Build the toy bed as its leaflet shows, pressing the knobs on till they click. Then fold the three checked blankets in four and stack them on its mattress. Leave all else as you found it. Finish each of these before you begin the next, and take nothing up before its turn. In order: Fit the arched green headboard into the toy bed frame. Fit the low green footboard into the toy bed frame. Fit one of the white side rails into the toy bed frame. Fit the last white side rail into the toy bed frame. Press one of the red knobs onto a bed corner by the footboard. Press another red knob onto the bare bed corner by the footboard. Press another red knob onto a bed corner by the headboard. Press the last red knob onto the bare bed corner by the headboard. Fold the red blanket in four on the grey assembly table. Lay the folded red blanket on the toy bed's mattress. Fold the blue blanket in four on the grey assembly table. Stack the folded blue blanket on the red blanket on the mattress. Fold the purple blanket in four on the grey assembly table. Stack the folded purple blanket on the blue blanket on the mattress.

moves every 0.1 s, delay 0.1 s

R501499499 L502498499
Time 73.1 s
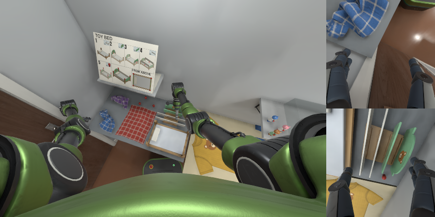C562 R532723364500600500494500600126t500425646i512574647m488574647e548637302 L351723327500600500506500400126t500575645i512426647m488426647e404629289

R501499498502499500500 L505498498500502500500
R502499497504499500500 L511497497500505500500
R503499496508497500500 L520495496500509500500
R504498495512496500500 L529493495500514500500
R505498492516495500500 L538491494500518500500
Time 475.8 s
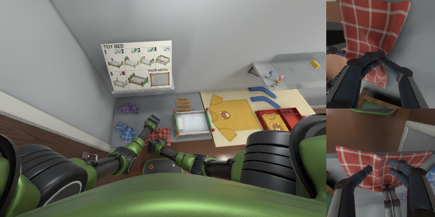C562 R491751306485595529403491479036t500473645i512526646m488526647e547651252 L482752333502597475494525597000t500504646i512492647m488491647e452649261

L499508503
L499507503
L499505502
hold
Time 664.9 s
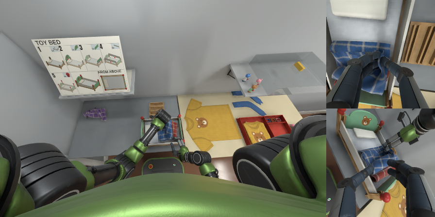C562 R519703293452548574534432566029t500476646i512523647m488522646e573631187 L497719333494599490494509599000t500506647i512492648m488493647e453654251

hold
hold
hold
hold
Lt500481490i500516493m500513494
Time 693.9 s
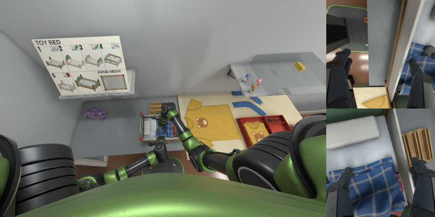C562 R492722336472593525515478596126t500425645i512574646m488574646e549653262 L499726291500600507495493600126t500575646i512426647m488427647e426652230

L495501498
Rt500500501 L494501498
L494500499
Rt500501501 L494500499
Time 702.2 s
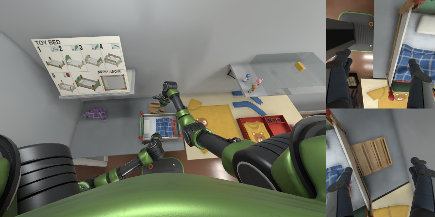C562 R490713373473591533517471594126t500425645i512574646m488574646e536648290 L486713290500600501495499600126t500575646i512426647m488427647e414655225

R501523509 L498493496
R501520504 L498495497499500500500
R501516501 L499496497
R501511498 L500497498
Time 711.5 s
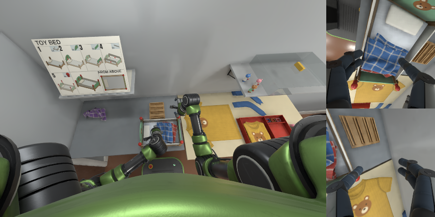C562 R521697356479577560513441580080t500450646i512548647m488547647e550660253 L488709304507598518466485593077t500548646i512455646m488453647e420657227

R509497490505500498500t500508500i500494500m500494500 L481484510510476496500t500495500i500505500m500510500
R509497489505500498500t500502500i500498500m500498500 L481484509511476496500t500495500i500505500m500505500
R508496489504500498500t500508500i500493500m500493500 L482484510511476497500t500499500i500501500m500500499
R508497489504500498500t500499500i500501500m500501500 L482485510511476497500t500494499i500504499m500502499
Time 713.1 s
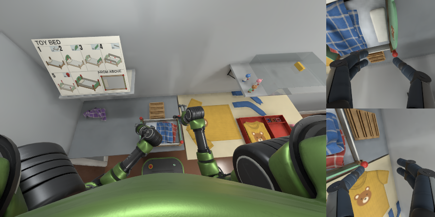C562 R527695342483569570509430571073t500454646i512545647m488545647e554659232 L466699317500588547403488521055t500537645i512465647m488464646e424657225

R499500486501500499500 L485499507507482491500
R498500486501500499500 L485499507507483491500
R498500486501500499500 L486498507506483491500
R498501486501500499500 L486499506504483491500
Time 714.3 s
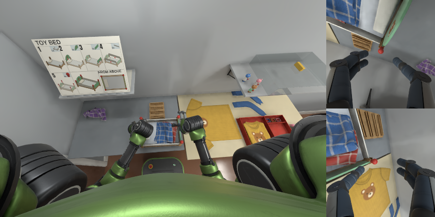C562 R531690329485568572507428569073t500454646i512545647m488545647e565650220 L460693322500583555407520470055t500537645i512465647m488464646e435652221

R498501486 L490500502503485488500
R498500486501500499500 L490500502504485489500
R499500486501500499500 L491499502505485489500
R498500487501500498500 L491499502505485489500
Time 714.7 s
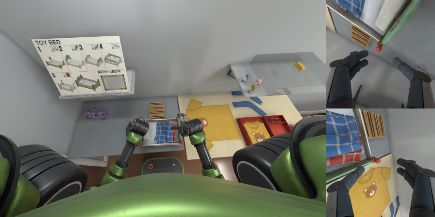C562 R531691325486567573506427568073t500454646i512545647m488545647e567649216 L457693323501581558416532457055t500537645i512465647m488464646e436652220

R498501486 L491499502504485489500
R498501486501500499500 L492500502502484488500
R498500486502500499500 L493500501500484487500
R499500487 L494500501499483485500
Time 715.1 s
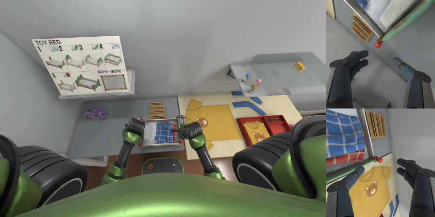C562 R530691321487567574505426568073t500454646i512545647m488545647e570647213 L455693323501579561428543445055t500537645i512465647m488464646e438652218

R498500487 L494499501500483485500
R499501487501500499500 L494499502500483485500
R498501486 L493500502501482485500
R498501486501500499500 L493500501502482484500
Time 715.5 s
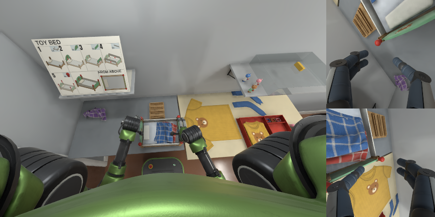C562 R530691317488566574505425566073t500454646i512545647m488545647e574645210 L453693324502579561447553434055t500537645i512465647m488464646e440652218

R498501487501501499500 L494500501503482484500
R499501486501501499500 L494500501504482485500
R498500487501500499500 L494500501504481485500
R499500487501500499500 L494500501505481486500
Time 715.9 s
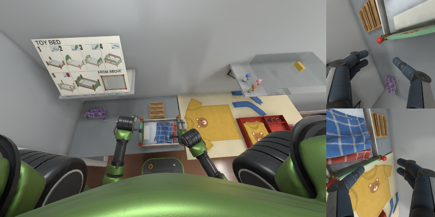C562 R529691313489565575504425566073t500454646i512545647m488545647e578644209 L451693325503577564470562428055t500537645i512465647m488464646e443652217

R498500488501500499500 L494500500505483487500
R499500489501500499500 L495500500505485489500
R499500491 L497500500505488491500
R499500493 L497500500504491493500
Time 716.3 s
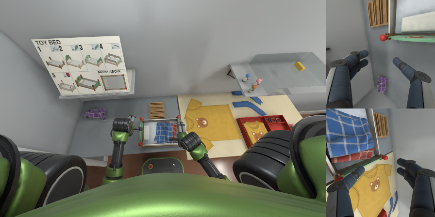C562 R529691310490564576503424565073t500454646i512545647m488545647e583642208 L449693325501573568492568427055t500537645i512465647m488464646e444651215

L498500500502494496500
R499500498 L499500500
hold
hold
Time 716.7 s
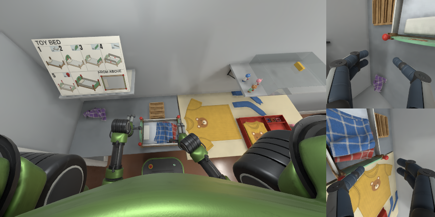C562 R529691309490564576503424565073t500454646i512545647m488545647e585641208 L449693325500571570500570429055t500537645i512465647m488464646e445650213

hold
hold
B499505500
B496515500
B493527500
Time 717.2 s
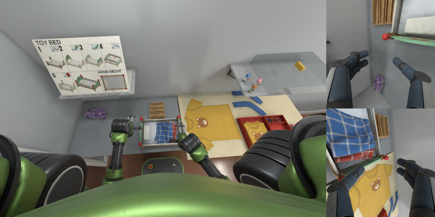C562 R528692309490564576503424565073t500454646i512545647m488545647e584641208 L448693325499571570500570429055t500537645i512465647m488464646e444650213

B490538500
L494500497501500499500 B488547500
L496500498 B486555500
B485561501
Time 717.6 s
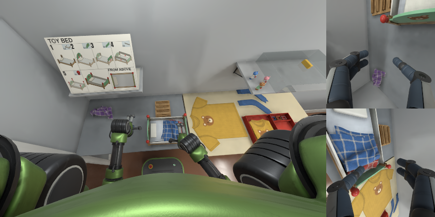C562 R519691309490564576503424565073t500454646i512545647m488545647e579640209 L439692325499571570500570429055t500537645i512465647m488464646e439650214

B483565501
B483568500
B483568500
B483567500
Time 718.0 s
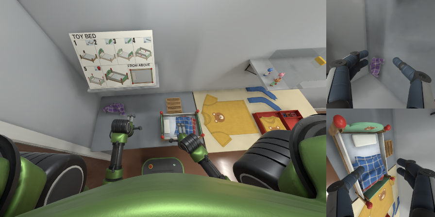C562 R527693310490564576503424565073t500454646i512545647m488545647e587642210 L448694327500571571500571429055t500537645i512465647m488464646e447652215

B483564501
B485559500
B487551500
B489543500
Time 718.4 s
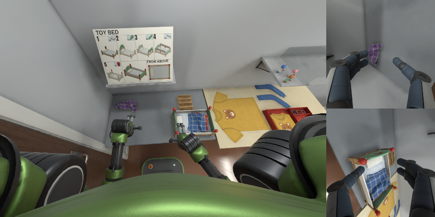C562 R528690307490564576503424565073t500454646i512545647m488545647e587640208 L448691324500571571501571429055t500537645i512465647m488464646e447649212

R503501501500500500500 B491533501
B494523500
B497511500
hold
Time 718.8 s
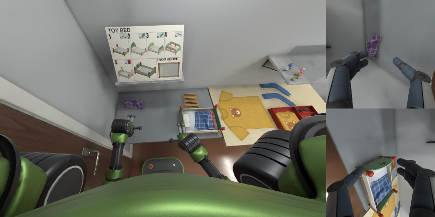C562 R528693309490564576503424565073t500454646i512545647m488545647e586643209 L448695325500571571501571429055t500537645i512465647m488464646e446652213

hold
hold
hold
hold
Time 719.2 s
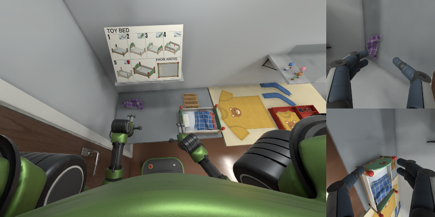C561 R529687313489564576502424565073t500454646i512545647m488545647e586636213 L449688329499571571501571429055t500537645i512465647m488464646e446645216

L494504504
L491508511500499500500
L486514521500497500500
L481519529499496500500
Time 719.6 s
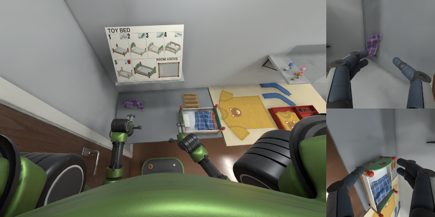C562 R528693309490564576503424565073t500454646i512545647m488545647e585643209 L447696327499571571501571429055t500537645i512465647m488464646e445653214

L476524536499495500500
L472528540499495500500
L470531543499495500500
L469533544499495500500
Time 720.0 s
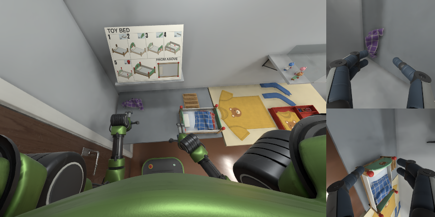C562 R527694309490564576503424565073t500454646i512545647m488545647e584643208 L439703338496571570504570429055t500537645i512465647m488464646e446655223

L470534544499496500500
L471535543498496500500
L472535542498496500500
L473535541498496500500
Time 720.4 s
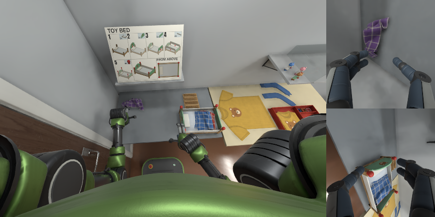C562 R528694309490564576503424565073t500454646i512545647m488545647e585643208 L430714351493572569508569428055t500537645i512465647m488464646e446657238

L475533538498497500500
L478529533
L483523526499498500500
L487517519499498500500
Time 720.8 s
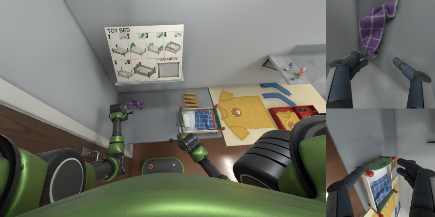C561 R529687313490564576502424565073t500454646i512545647m488545647e587636213 L424718366491574567510568427055t500537645i512465647m488464646e445649257

L492510511
hold
hold
hold
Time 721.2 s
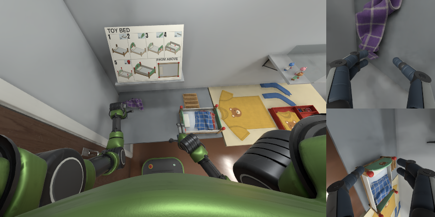C561 R530687313490564576502424565073t500454646i512545647m488545647e587636212 L421721370490574566512567427055t500537645i512465647m488464646e443647264

hold
L500500502502500500500t500502500i500498499m500498500
L499501504504500500500
L498502507507500501500i500498500
L496504510510500501500
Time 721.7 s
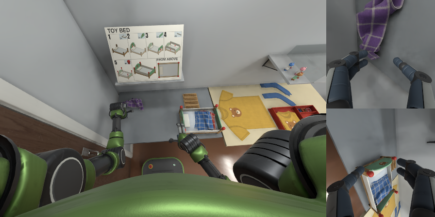C561 R529687313490564576502424565073t500454646i512545647m488545647e587636213 L421721371490573568512568428058t500538645i512463646m488463646e443647264

L496505512512500502500
L495505514514500502500
L495505516515500503500
L494506516515500502500
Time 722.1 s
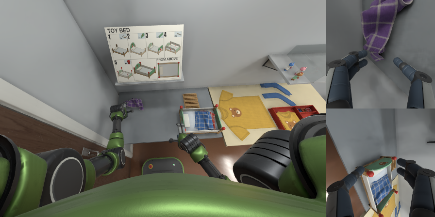C561 R529687313490564576502424565073t500454646i512545647m488545647e587636213 L420723375488564576510577437059t500538645i512462647m488463646e443647264

L495505515514500502500
L495504513513500502500
L497503510510500502500
L497503507508500501500
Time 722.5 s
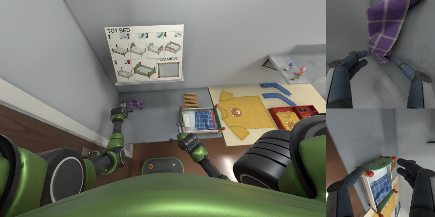C561 R529687313490564576502424565073t500454646i512545647m488545647e587636213 L418724380487552585508586449059t500538645i512462647m488463646e443647265

hold
hold
hold
hold
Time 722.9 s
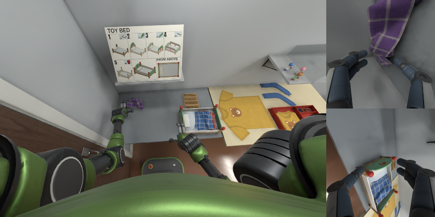C561 R529687313490564576502424565073t500454646i512545647m488545647e587636213 L417725382487547587508588454059t500538645i512462647m488463646e443647265

hold
L500500501
L500500504
L500500508
L500500511
L500501513
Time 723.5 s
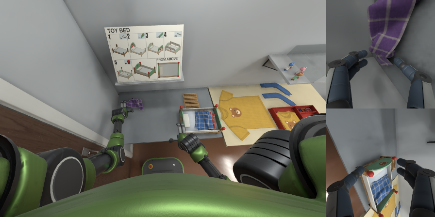C561 R529687313490564576502424565073t500454646i512545647m488545647e587636213 L417725383487547587508588454059t500538645i512462647m488463646e442647267

L500501514
L500500516
L500498516
L500494513
